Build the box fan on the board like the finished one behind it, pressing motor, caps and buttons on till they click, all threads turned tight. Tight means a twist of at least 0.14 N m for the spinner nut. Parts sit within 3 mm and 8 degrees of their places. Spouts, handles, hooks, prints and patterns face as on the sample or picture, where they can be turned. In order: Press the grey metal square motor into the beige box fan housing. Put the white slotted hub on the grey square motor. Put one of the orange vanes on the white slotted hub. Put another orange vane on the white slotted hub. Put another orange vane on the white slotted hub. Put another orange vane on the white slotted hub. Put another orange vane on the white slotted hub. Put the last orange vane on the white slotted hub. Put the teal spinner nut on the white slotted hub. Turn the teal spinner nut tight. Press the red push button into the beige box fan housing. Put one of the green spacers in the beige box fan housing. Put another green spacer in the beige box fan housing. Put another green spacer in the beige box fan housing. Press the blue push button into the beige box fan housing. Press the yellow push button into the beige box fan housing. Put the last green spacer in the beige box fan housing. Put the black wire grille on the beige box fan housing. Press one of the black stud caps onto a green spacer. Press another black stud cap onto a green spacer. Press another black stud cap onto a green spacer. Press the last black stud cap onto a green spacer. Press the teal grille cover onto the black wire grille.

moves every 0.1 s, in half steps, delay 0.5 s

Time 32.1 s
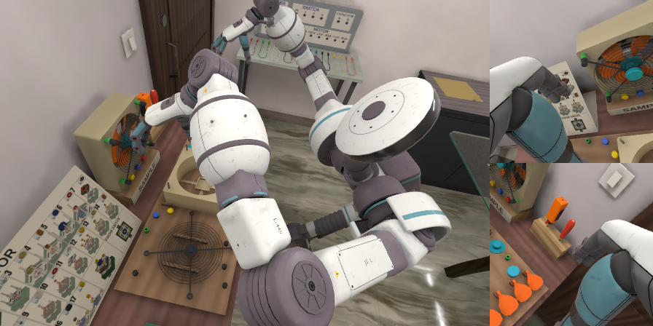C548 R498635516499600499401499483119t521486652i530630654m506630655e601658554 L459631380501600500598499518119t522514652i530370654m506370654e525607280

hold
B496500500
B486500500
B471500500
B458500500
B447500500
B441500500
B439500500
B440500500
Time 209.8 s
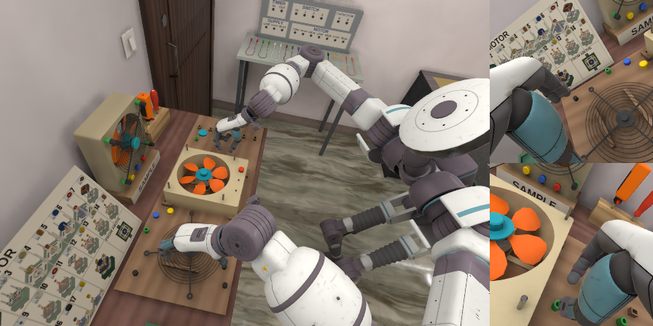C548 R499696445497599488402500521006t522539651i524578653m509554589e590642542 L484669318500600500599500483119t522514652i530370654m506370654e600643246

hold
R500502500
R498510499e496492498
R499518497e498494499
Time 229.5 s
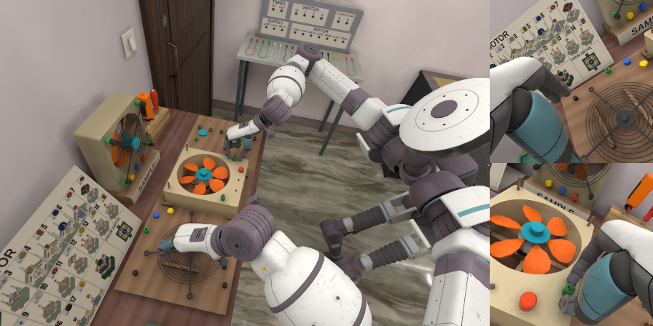C548 R508690428496599486402499519009t522538653i523579655m509555580e583637537 L484669317500600500599500483119t522514652i530370654m506370654e600642246

hold
R500496500m500500503
R500478500e503484499
R496458504t500498500i500501500
R477452524
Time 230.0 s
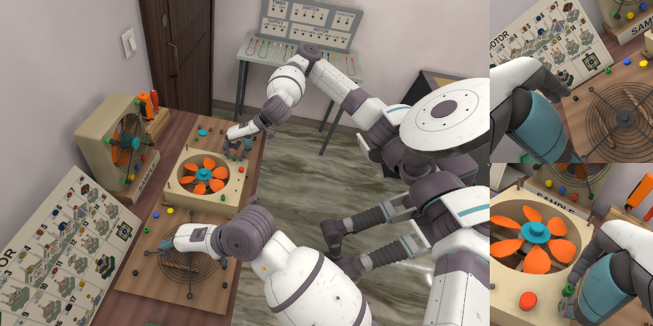C548 R508690428496599486402499519012t522535653i523581655m509554588e583637537 L484669317500600500599500483119t522514652i530370654m506370654e600642246

R454462547501500498500
R436488566
R427512575e521514517
R423530578e519516516
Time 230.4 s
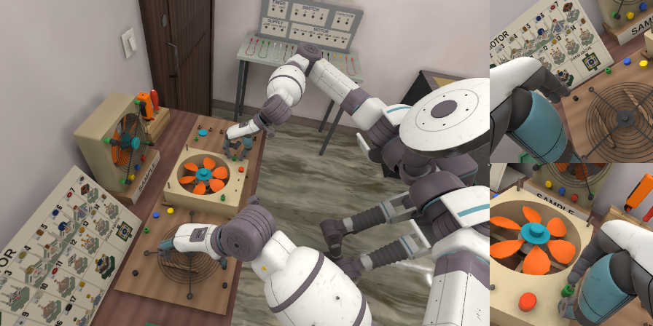C548 R508688428496599485402499519012t522535653i523581655m508554592e584636537 L484670318500600500599500483119t522514652i530370654m506370654e600642246

R426532577e513518511
R427538575e507522508
R427542575e503518504
R427546575500500500500e499516502
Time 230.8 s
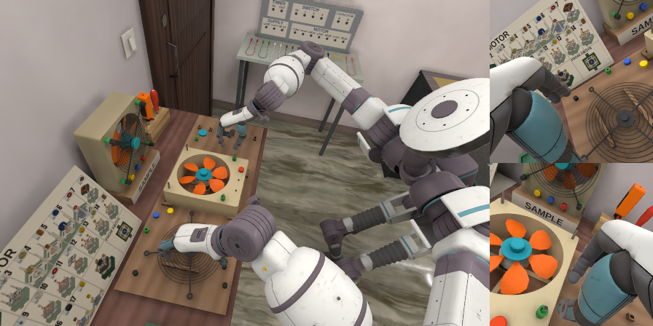C548 R500680437497599486402500519014t522533653i523582655m508554593e587636539 L484669317500600500599500483119t522514652i530370654m506370654e600642246

R430548573e499516502
R439552564e496516500
R449552553
R469544531
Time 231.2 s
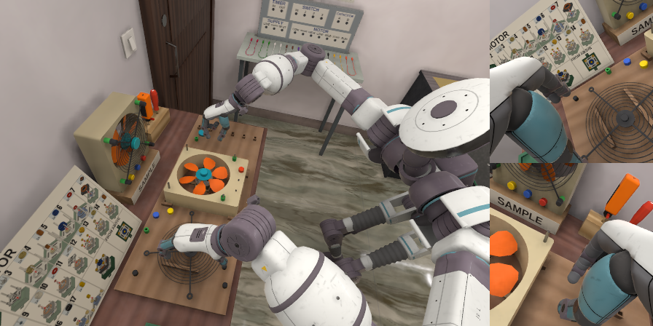C548 R484687454497599486402500519014t522533653i523582655m508554593e589639542 L484669317500600500599500483119t522514652i530370654m506370654e600642246

R487536512
R497520501
R500506500
hold
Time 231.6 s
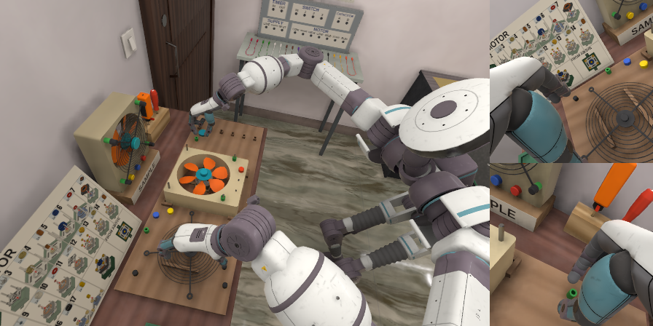C548 R469697469498599486402501519014t522533653i523582655m508554593e588643542 L484670318500600500599500483119t522514652i530370654m506370654e600642246

hold
hold
hold
R499510502
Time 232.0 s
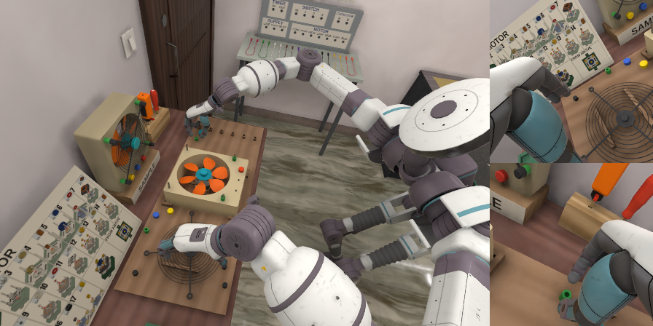C548 R465705473498599486402500519014t522533653i523582655m508554593e588645541 L484670318500600500599500483119t522514652i530370654m506370654e600642246

R500520504
R501524503
R500522500
hold
R500504500
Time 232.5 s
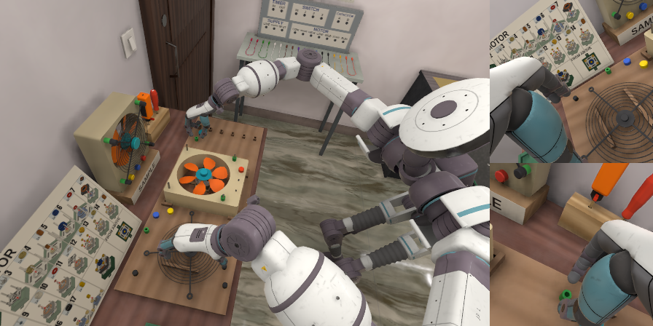C548 R465705474497599486402500519014t522533653i523582655m508554593e588645541 L484670318500600500599500483119t522514652i530370654m506370654e600642246

hold
Rt500503500i500497500
Rt499504500i500496500
Ri500495500
